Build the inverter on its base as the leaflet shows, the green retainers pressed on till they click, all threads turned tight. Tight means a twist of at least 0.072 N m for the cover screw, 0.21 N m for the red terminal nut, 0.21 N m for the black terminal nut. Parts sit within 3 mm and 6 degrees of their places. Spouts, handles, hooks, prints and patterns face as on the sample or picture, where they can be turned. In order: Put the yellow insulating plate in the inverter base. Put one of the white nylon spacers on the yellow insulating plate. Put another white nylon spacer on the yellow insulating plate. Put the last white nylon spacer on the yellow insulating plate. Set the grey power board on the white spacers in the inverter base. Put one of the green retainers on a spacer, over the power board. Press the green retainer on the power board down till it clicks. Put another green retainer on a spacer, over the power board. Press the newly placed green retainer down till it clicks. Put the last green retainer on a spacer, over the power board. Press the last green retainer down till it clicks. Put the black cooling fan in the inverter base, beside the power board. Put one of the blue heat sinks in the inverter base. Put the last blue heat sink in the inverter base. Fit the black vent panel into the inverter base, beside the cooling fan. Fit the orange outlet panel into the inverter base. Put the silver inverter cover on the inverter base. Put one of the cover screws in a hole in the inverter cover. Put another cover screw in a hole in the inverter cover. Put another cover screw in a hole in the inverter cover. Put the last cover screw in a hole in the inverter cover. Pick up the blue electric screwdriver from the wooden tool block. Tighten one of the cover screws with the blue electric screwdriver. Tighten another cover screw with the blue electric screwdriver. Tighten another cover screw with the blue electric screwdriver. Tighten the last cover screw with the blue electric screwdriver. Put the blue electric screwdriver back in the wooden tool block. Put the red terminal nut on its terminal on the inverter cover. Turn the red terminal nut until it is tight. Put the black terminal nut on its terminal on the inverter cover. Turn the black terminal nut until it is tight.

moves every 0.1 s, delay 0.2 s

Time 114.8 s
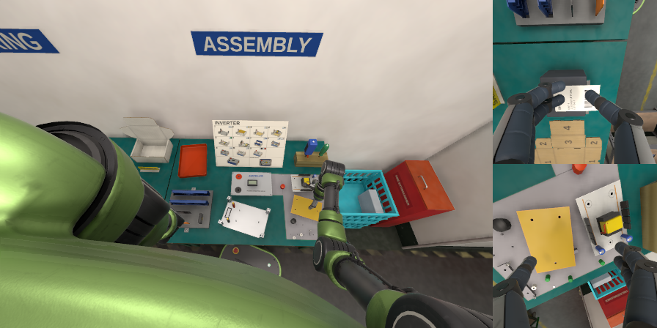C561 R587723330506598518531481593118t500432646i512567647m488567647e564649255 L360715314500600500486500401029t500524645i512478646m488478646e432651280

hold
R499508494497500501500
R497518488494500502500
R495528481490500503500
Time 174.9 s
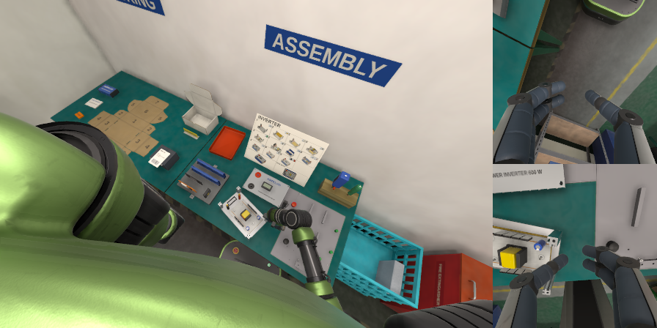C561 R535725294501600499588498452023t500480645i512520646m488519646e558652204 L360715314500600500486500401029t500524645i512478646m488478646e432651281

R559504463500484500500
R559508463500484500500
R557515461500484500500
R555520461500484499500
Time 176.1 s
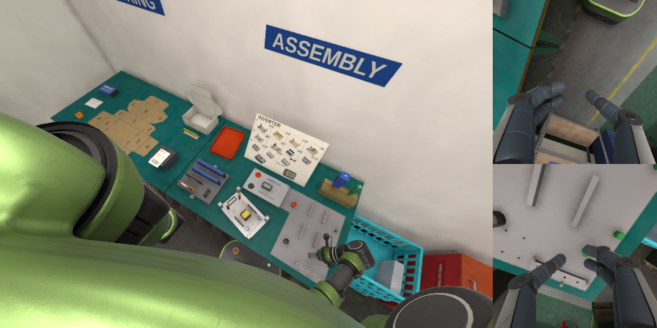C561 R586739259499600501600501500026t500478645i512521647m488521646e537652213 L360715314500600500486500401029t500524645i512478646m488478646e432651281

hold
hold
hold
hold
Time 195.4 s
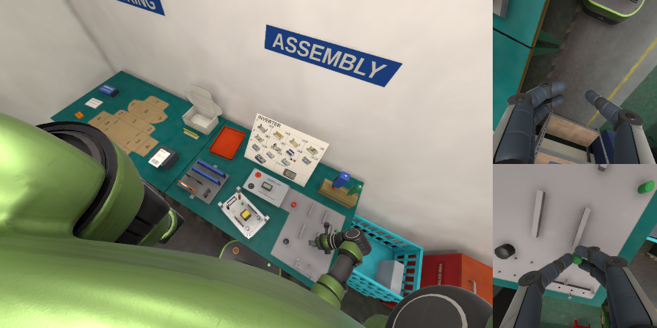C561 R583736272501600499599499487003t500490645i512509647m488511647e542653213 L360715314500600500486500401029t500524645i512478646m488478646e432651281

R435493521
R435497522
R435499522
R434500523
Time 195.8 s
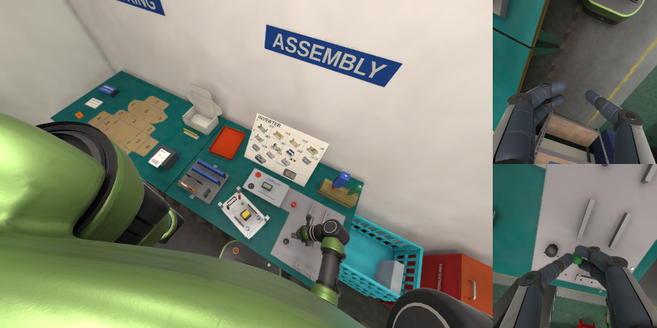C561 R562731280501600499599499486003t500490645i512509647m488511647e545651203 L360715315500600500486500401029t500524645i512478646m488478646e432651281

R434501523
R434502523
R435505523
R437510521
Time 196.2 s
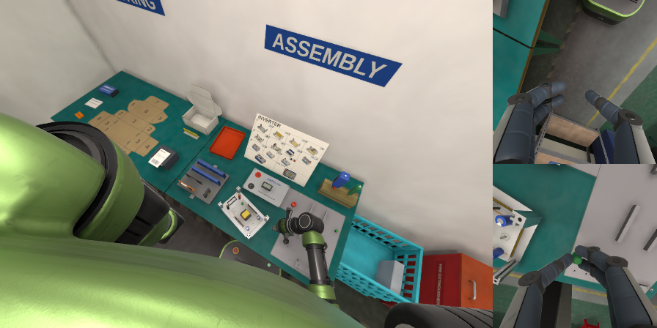C561 R540731288501600499599499486003t500490645i512509647m488511647e555651202 L360715315500600500486500401029t500524645i512478646m488478646e432651281

R443515519
R452518517
R463517513
R474514510
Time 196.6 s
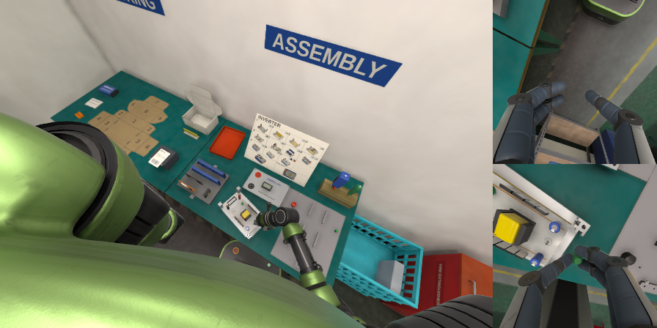C561 R519734295501600500599499486003t500490645i512509647m488511647e559653213 L360715314500600500486500401029t500524645i512478646m488478646e432651281

R485508505
hold
Rt500503499m500496498
hold
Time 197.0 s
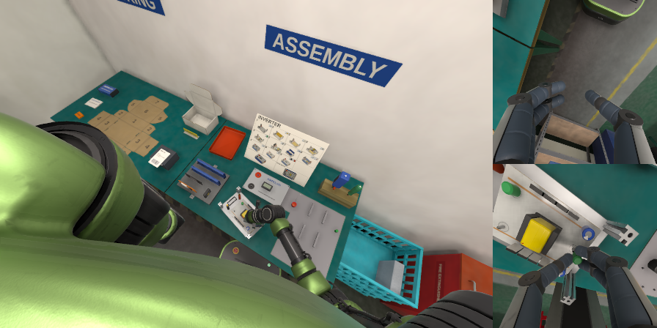C561 R509739299501600500599499486003t500490645i512509647m488511647e558654221 L360715314500600500486500401029t500524645i512478646m488478646e432651281

hold
R501501499
R501504500
R501506500
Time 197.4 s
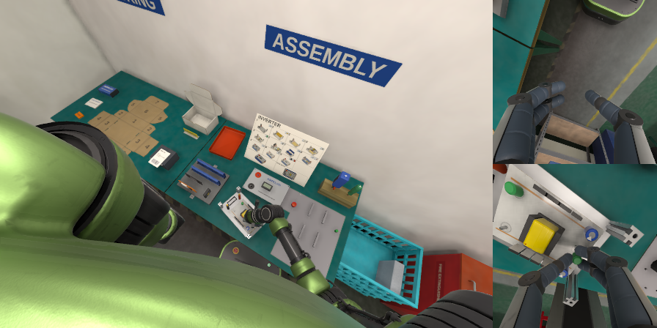C561 R508739299500600500599500486003t500489645i512509647m488510646e558654221 L360715314500600500486500401029t500524645i512478646m488478646e432651281

R501507500
R501506499
R501507499
R501507499
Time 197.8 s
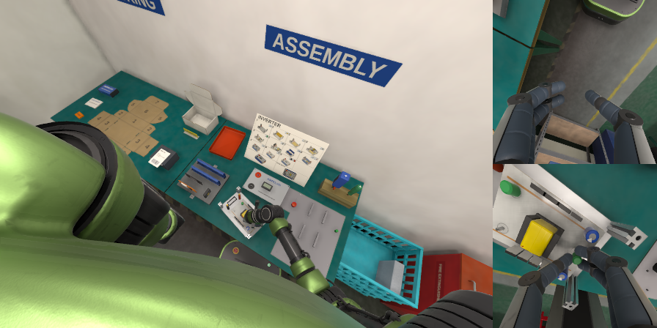C561 R509741299500600500599500486003t500489645i512509647m488510646e557654222 L360715314500600500486500401029t500524645i512478646m488478646e432651281

R500507499
R501506499
R501505499
hold
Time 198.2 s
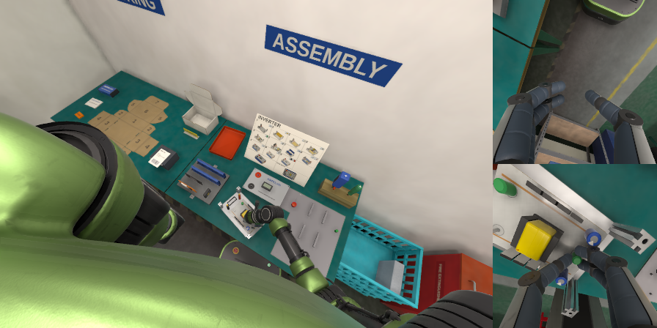C561 R509743299500600500599500486003t500489645i512508647m488510646e557654223 L360715314500600500486500401029t500524645i512478646m488478646e432651281

R501499499
Rm500498500
hold
hold
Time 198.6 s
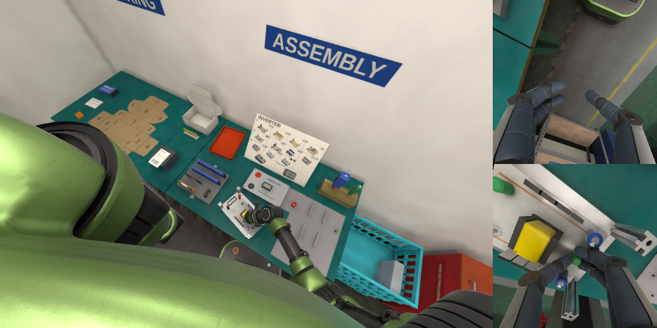C561 R509744299500600500599500486003t500489645i512508647m488510646e557654223 L360715314500600500486500401029t500524645i512478646m488478646e432651281

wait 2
Rt500503499i500498499
Rt500501500i500499500m500499500
Rt500499500i500501500m500501500
Rt500498500i500502500m500502500
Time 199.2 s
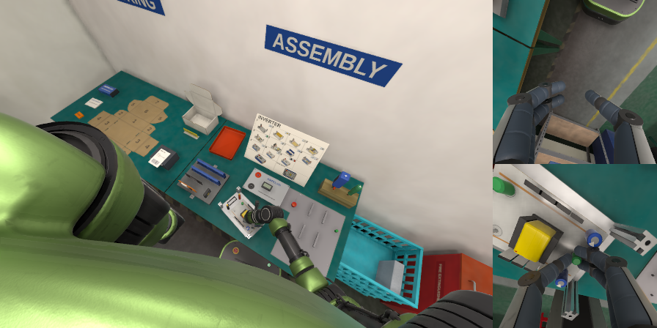C561 R509743299500600500599500486003t500489646i512508647m488510646e557654223 L360715314500600500486500401029t500524645i512478646m488478646e432651281

Rt500497500i500504500m500504500
Rt500496500i500505500m500505500
Rt500494500i500509500m500506500
Ri500507500
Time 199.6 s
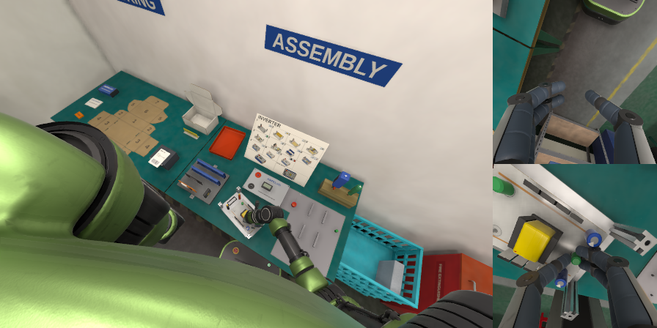C561 R509744299500600500599500486009t500486646i512510647m488513646e557654223 L360715314500600500486500401029t500524645i512478646m488478646e432651281

hold
Rt500498500
R500498499t500498500
R500491499
R501484499
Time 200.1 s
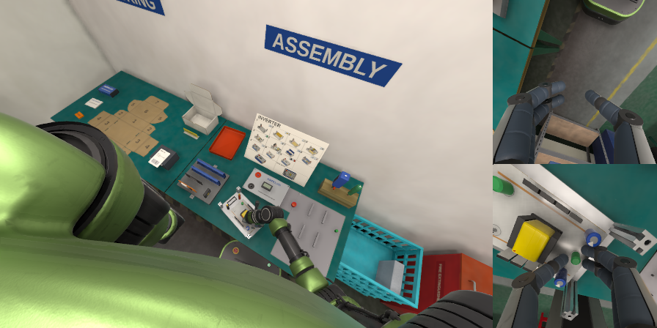C561 R509744299500600500599500486019t500482646i512518647m488518646e557654223 L360715314500600500486500401029t500524645i512478646m488478646e432651281

R508482498
R516486496
R517494496t500501500
R513502496
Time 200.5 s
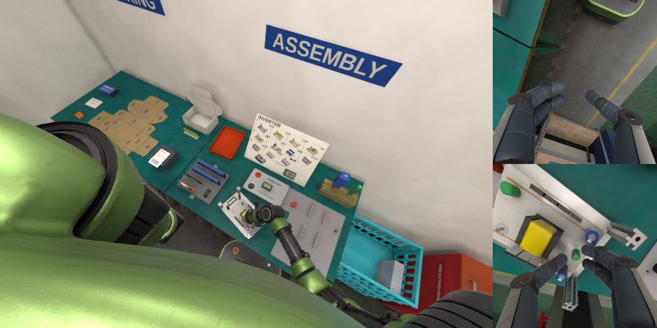C561 R509740299500600500599500486021t500480646i512518647m488518646e558654221 L360715314500600500486500401029t500524645i512478646m488478646e432651281

R507506498
R503508498
R501508499
R502510499
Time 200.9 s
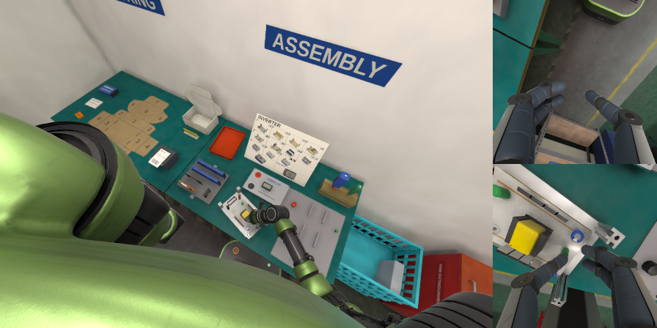C561 R513739298500600500599500486020t500481645i512518647m488518646e558654219 L360715314500600500486500401029t500524645i512478646m488478646e432651281

R502512498
R503514498t500498501
Rt500497502
hold
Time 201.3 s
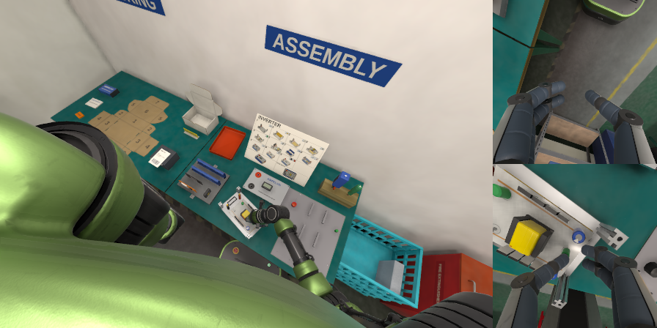C561 R513740299499600501599501486018t500483644i512518647m488518646e558654220 L361715315500600500486500401029t500524645i512478646m488478646e433651282

Rt500495503
Rt500495504
Rt500494504
hold
R504508498t500493504
R504499498t500492505
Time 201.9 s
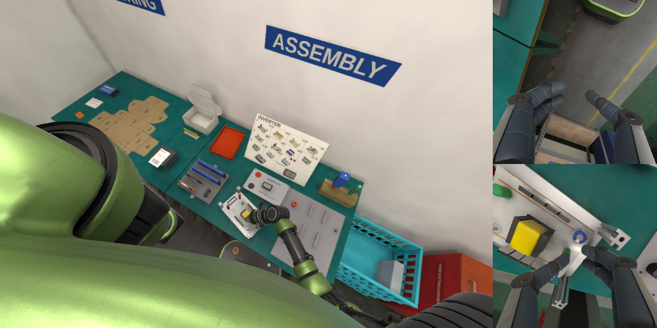C561 R513740299498600501599502486017t500484644i512518647m488518646e558654220 L361715315500600500486500401029t500524645i512478646m488478646e433651282

R504489498t500488504i500503499m500503500
R503477499t500489503
R510470499500499499500t500494501i500502500
R527469497t500502498
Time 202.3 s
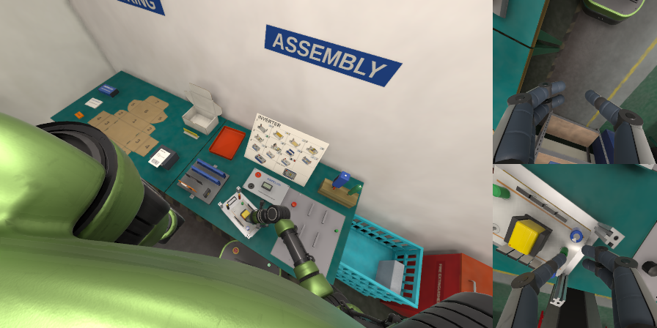C561 R514738298499600500599501486026t500476648i512519646m488519646e558654218 L360715314500600500486500401029t500524645i512478646m488478646e432651281

R546477494500498500500t500505497
R560487493500497499500t500505498
R568495493500496499500
R572499494500496499500
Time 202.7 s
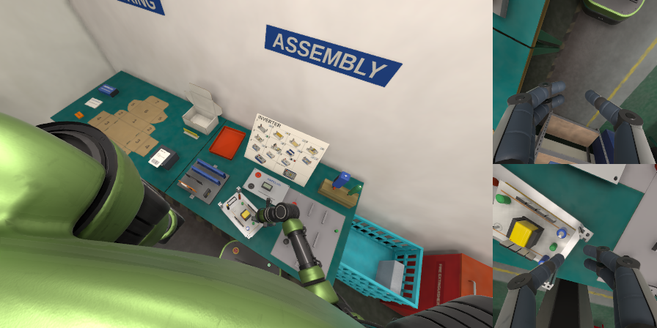C561 R523729297499600500599501487027t500476646i512521647m488521646e559654214 L360715314500600500486500401029t500524645i512478646m488478646e432651281

R573500494
R573500494500497499500
R573500493500496499500
R574501493500496499500
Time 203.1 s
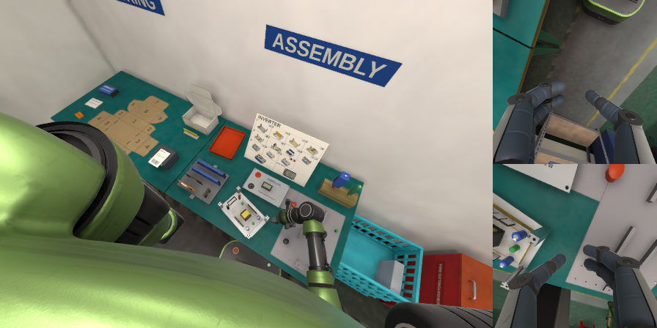C561 R546728296499600500600501491026t500478646i512521647m488521646e554653210 L360715314500600500486500401029t500524645i512478646m488478646e432651281

R574502493500496499500
R574504493499496499500
R573508494
R572513494499497499500
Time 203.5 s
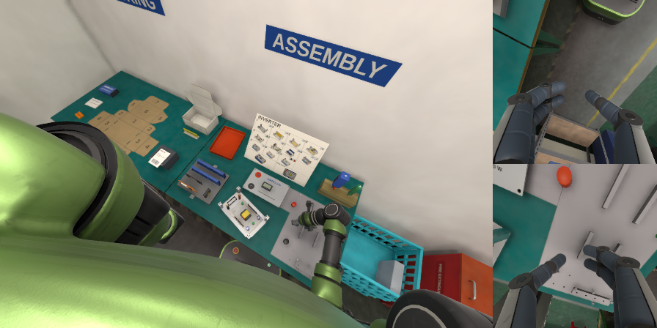C561 R571728294499600501600501496026t500478646i512521647m488521646e551654216 L360715314500600500486500401029t500524645i512478646m488478646e432651281

R571517494500497499500
R570521494500496499500
R567521494500496499500
R561520494
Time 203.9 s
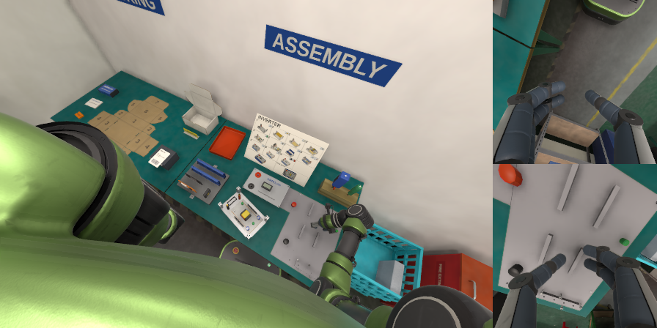C561 R594733291499600501600501499026t500478646i512521647m488521646e556654227 L360715314500600500486500401029t500524645i512478646m488478646e432651281

R551516495500497499500
R538512496
R525508497
R513504498
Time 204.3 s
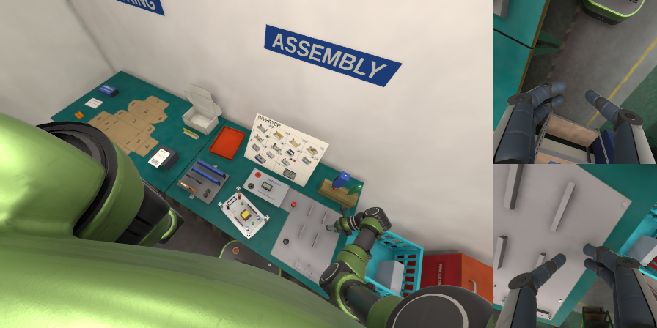C561 R613739290499600501600500503026t500478646i512521647m488521646e568653237 L360715314500600500486500401029t500524645i512478646m488478646e432651281

hold
hold
hold
R500506499
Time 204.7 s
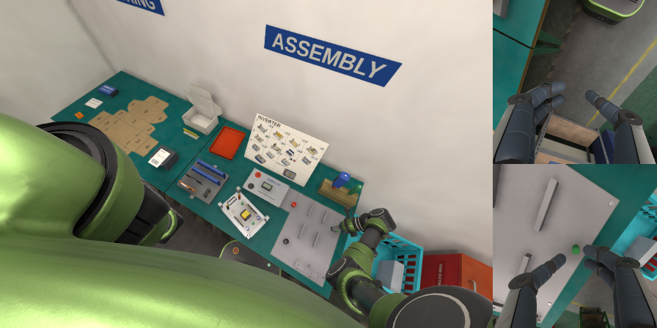C561 R618741289500600501600500503026t500478646i512521647m488521646e573652240 L360715314500600500486500401029t500524645i512478646m488478646e432651281

R500512499499500500500t500505500i500496500m500496500
R500516499t500503499i500498499m500498499
R500516499t500504498i500497499m500497499
R500514499t500501500i500499500m500499500
R500511499t500503500i500498500m500499500
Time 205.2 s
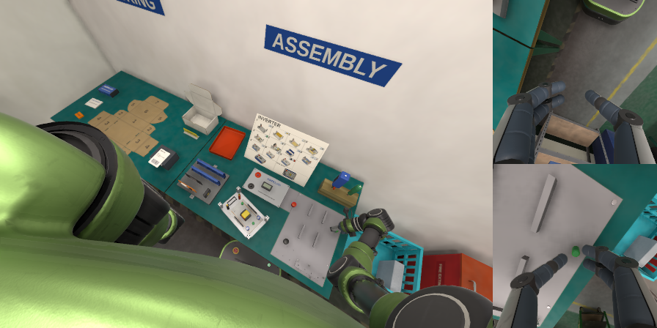C561 R618744289500600500600500503021t500481646i512519646m488519646e575651241 L360715314500600500486500401029t500524645i512478646m488478646e432651281

Rm500499500
R500503499t500500501m500498501
Rt500501500i500499500m500499500
Rt500499501m500499501
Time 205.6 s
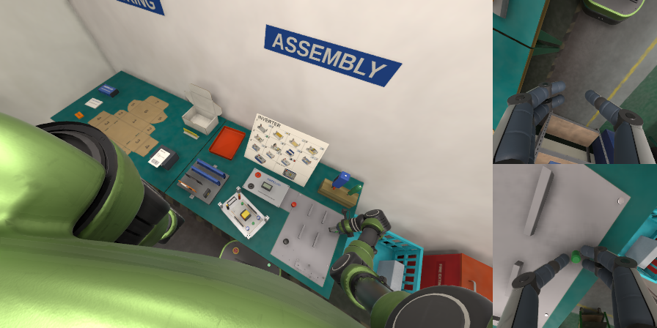C561 R618748289500600500600500503016t500484645i512517646m488517646e576650243 L360715314500600500486500401029t500524645i512478646m488478646e432651281

hold
Rt500505500i500496500m500495500
Ri500496501m500494500
Rt500506500m500494500
Rt500505500i500496500m500495500
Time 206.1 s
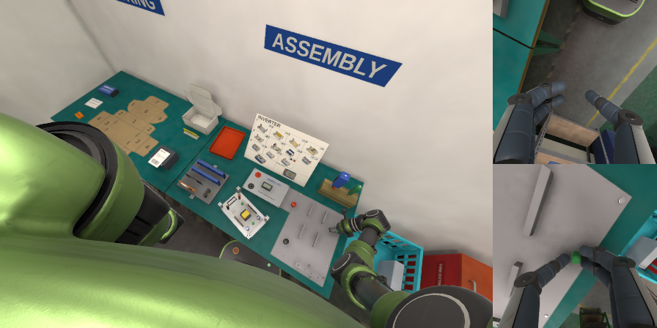C561 R618748289500600500600500503012t500485646i512514646m488514647e577650243 L360715314500600500486500401029t500524645i512478646m488478646e432651281

Rt500503500i500494500m500494500
Rt500500499i500499500m500494500
Rt500503499i500498499m500498499
Rt500505498i500497498m500497498
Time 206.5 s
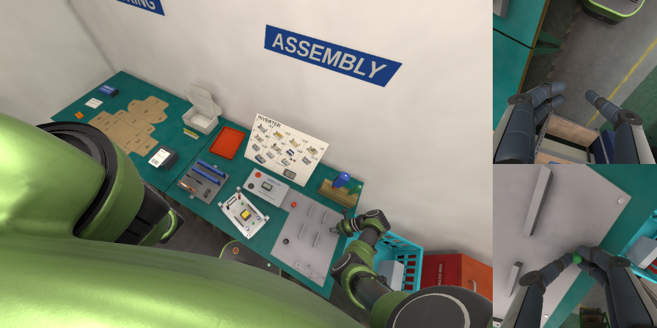C561 R618748289500600500600500503004t500489646i512511647m488510648e577650243 L360715314500600500486500401029t500524645i512478646m488478646e432651281

Rt500506498
hold
hold
R499495499
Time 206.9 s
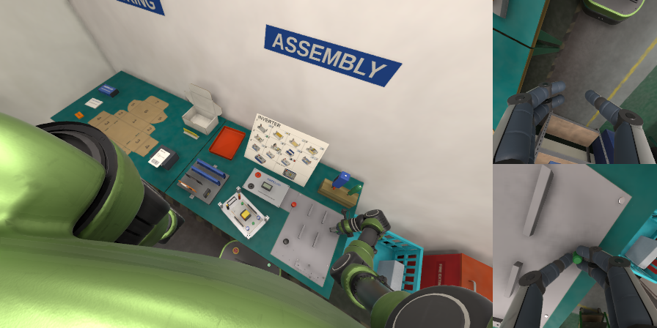C561 R618748289500600500600500503003t500490646i512511647m488509647e577650243 L360715314500600500486500401029t500524645i512478646m488478646e432651281

R497491500
R489488501501498500500
R480487503501497500500
R466484505500495500500
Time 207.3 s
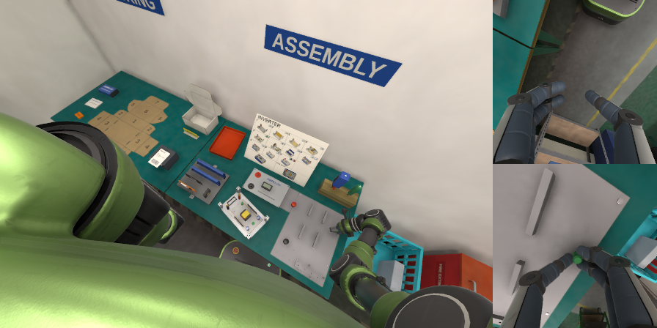C561 R617746289500600500600500503003t500490646i512511647m488509647e576651242 L360715314500600500486500401029t500524645i512478646m488478646e432651281

R454481508500493500500
R443478509500491500500
R437477510500490501500
R434476511500490501500
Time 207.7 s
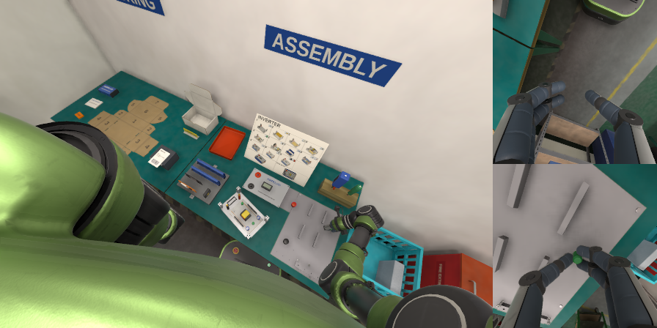C561 R606741292501600500600499510003t500490646i512511647m488509647e568653238 L360715314500600500486500401029t500524645i512478646m488478646e432651281

R433476511500490501500
R432477511501490501500
R431480511501490501500
R430485511501490501500
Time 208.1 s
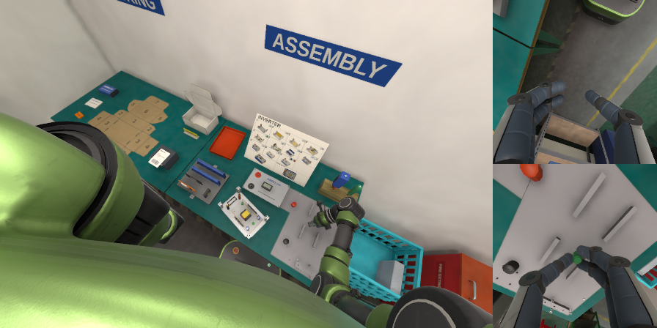C561 R584733296501600499598499521003t500490646i512511647m488509647e558654230 L360715314500600500486500401029t500524645i512478646m488478646e432651281

R429490512500490501500
R429495512500489501500
R429498513500489501500
R429500512501489501500
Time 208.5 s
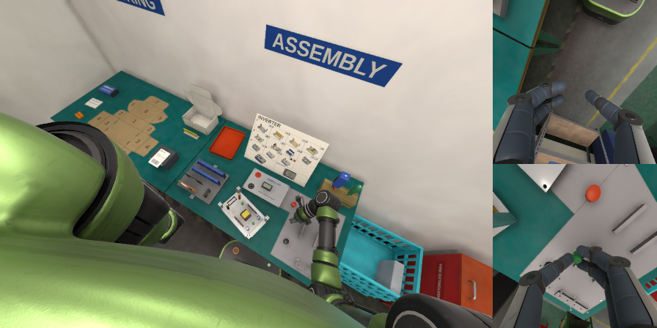C561 R561728300501600500595499533003t500490646i512511647m488509647e555654225 L360715314500600500486500401029t500524645i512478646m488478646e432651281

R428500512501490502500
R428500512500490502500
R428500513500490501500
R428500513500489501500
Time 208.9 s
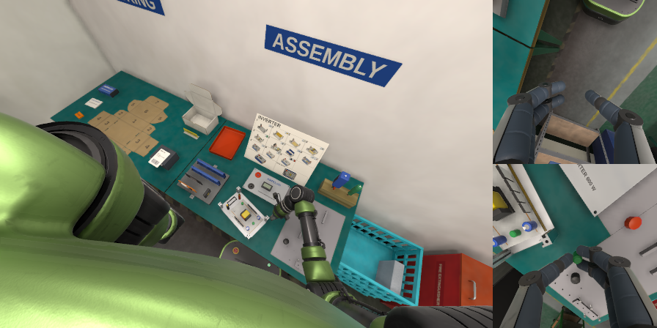C561 R537728305501600500590499544003t500490646i512511647m488509647e555654227 L360715314500600500486500401029t500524645i512478646m488478646e432651281

R428500513500489501500
R428500513500489501500
R428500513500490501500
R429500513501490501500
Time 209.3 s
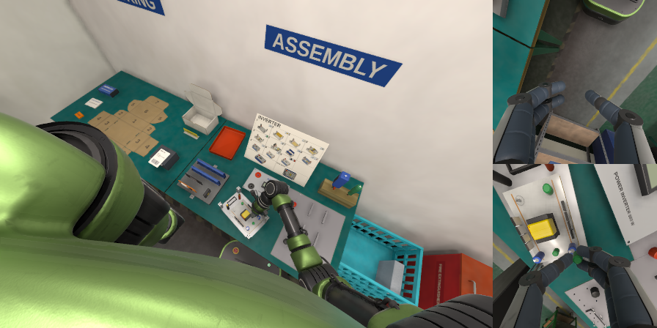C561 R513728309501600500583499555003t500490646i512511647m488509647e553654237 L360715314500600500486500401029t500524645i512478646m488478646e432651281

R434502511501491501500
R448512508500492501500
R465522505500495501500
R482527503500497501500
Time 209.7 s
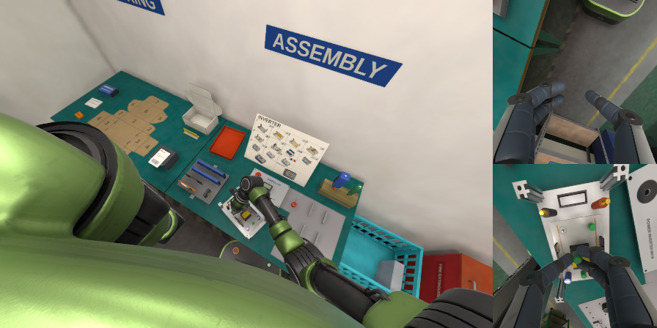C561 R490729313501600500577499564003t500490646i512511647m488509647e544651249 L360715314500600500486500401029t500524645i512478646m488478646e432651281

R493525501
R498517499
R500508499
hold
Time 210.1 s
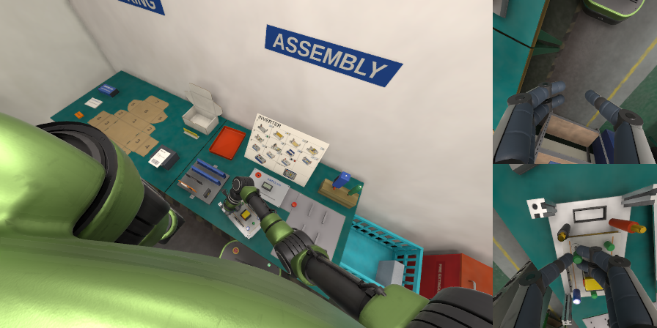C561 R483737315501600500574500567003t500490646i512511647m488509647e537647258 L361715314500600500486500401029t500524645i512478646m488478646e433651281

hold
hold
hold
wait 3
R500500498
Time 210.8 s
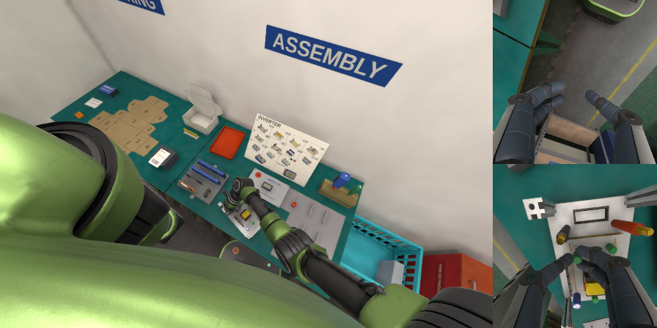C561 R483739315500600500574500567003t500490646i512511647m488509647e536646259 L361715314500600500486500401029t500524645i512478646m488478646e433651281

R500502498
R500504497
R500506498
R500507498
R500507498
R500506499
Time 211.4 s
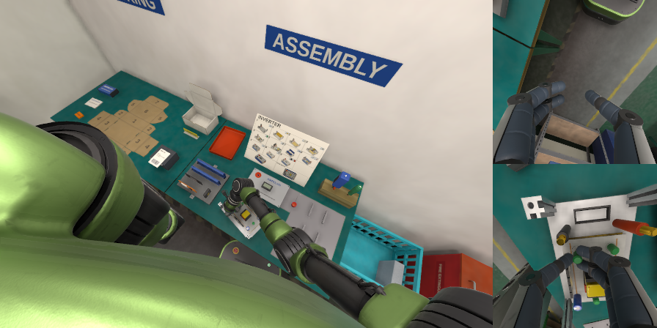C561 R483740314500600500574500567003t500490646i512511647m488509647e536646259 L361715314500600500486500401029t500524645i512478646m488478646e433651281

R501507499
R501506499
hold
hold
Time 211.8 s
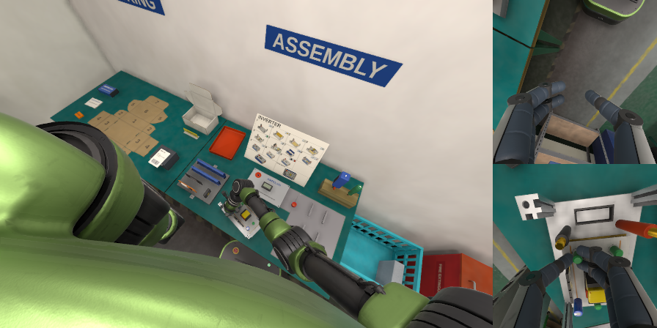C561 R483742314500600500574500567003t500490646i512511647m488509647e535645261 L361715314500600500486500401029t500524645i512478646m488478646e433651281

hold
hold
Rt500503499i500498499m500499499
Rt500498500i500502500m500503500
Rt500492500i500506500m500508500
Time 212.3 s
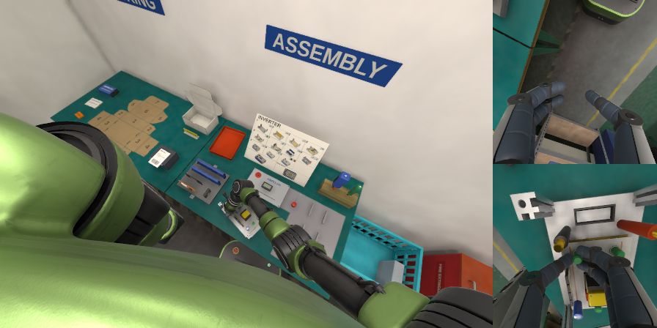C561 R483743315500600500574500567003t500490645i512511646m488509647e534645262 L361715314500600500486500401029t500524645i512478646m488478646e433651281

Rt500491500i500507500m500508500
Ri500507500m500508500
Ri500503500m500504500
hold
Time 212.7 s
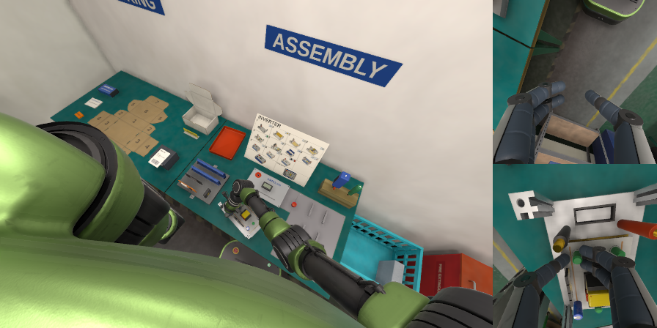C561 R483744314500600500574500567016t500483645i512516646m488516647e534645262 L361715314500600500486500401029t500524645i512478646m488478646e433651281

hold
R500494499
R500486499
R504481502
R510482507
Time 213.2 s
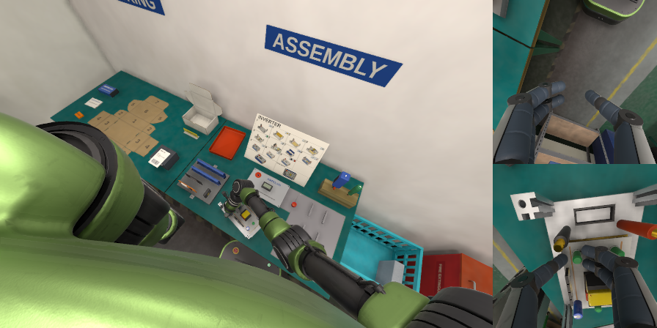C561 R483743314500600500574500567021t500481646i512518646m488518647e535645261 L361715314500600500486500401029t500524645i512478646m488478646e433651281

R513489510
R512498510
R508504506
R504507502
